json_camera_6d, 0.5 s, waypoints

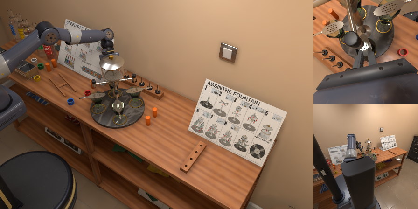R -257 -173 1780, 13 97 21, -98 16 -15, 15. Base. Camera 1290, 0 -71 -71
{"arm": {"position": [-0.257, -0.173, 1.780], "rotation": [0.183, 0.188, -0.965, -0.975, 0.160, -0.154], "gripper": 0.015}, "base": [0.000, 0.000, 0.000]}

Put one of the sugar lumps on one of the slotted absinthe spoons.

{"arm": {"position": [-0.255, -0.166, 1.777], "rotation": [0.175, 0.189, -0.966, -0.977, 0.152, -0.147], "gripper": 0.011}, "base": [0.000, 0.000, 0.000]}
